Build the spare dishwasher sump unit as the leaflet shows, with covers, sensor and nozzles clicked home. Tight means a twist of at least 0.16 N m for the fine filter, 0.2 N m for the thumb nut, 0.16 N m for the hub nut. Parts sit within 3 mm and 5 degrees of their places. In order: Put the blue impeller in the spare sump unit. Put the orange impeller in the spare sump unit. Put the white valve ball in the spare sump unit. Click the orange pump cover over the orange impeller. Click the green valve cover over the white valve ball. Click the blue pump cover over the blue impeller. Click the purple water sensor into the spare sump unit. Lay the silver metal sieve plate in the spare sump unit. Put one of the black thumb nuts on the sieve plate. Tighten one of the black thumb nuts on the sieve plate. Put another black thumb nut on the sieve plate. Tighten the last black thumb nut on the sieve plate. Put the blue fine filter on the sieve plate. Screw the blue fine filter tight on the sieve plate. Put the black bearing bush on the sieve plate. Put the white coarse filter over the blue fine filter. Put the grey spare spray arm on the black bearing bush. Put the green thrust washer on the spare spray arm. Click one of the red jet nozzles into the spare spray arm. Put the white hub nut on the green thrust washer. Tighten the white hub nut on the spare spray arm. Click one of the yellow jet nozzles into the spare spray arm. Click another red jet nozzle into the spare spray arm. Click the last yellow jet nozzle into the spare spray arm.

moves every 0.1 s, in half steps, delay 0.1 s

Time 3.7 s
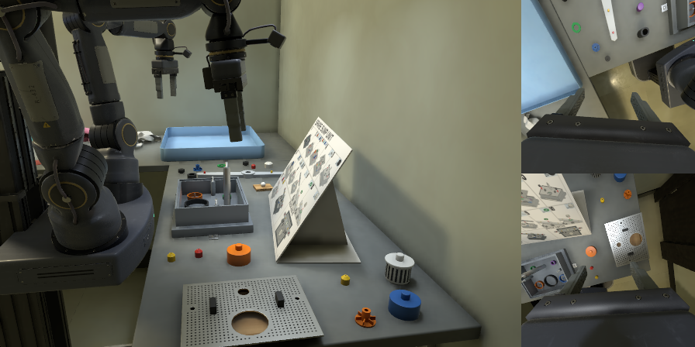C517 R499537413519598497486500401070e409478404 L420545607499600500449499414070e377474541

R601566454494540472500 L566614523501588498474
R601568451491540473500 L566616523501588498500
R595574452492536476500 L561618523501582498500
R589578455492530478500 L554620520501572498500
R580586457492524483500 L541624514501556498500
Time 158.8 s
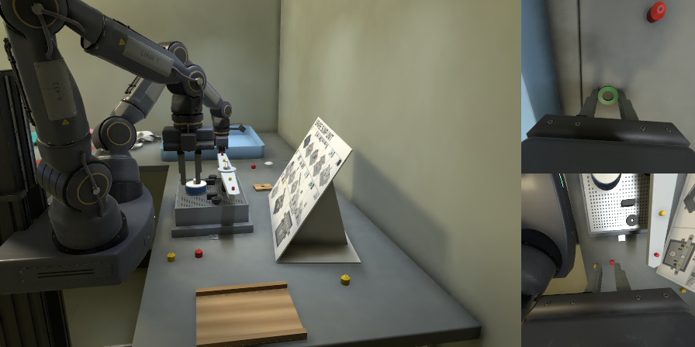C517 R460569458500600500599500517022e412477405 L461609629500600500517500401036e425499582

L500430493
L502402475500504500500
L503394452500508500500
L509406420500512500500
L511432395500516500500
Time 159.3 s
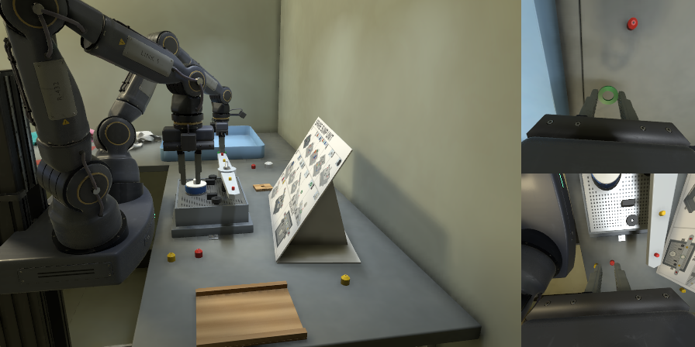C517 R460569458500600500599500517022e412477405 L462588622500600501513501401036e414487572

L515452381499520502500
L514464378499520502500
L514470376500520500500
L514470376498520499500
L514470376497520501500
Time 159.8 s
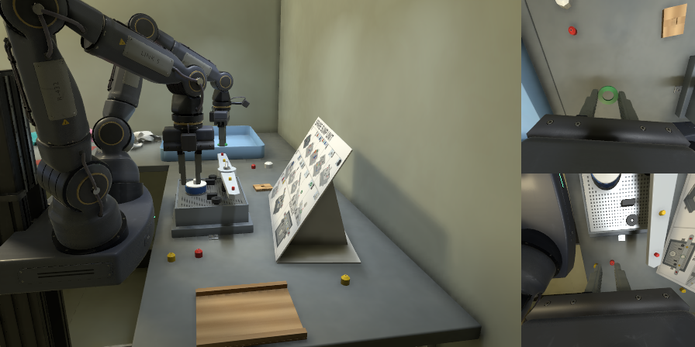C517 R460569458500600500599500517022e412477405 L467576588500600501494501400036e402480563

L516470372499520502500
L515470374500520500500
L514470376498520499500
L513468373498520499500
L513470373500520500500
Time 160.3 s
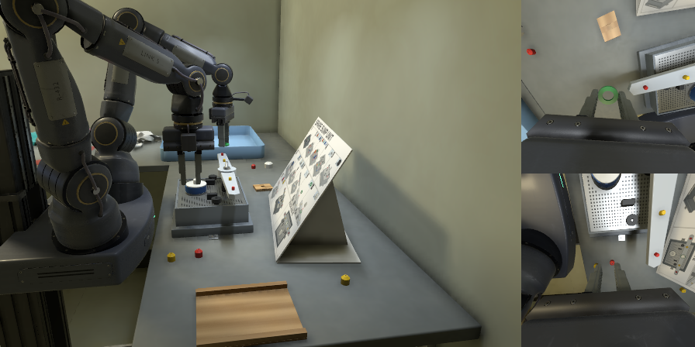C517 R460569458500600500599500517022e412477406 L471569557500600500477500403036e400478559

L515470377500520500500
L516470375499520502500
L515472377497520501500
L516472372498520499500
L514484376498520499500
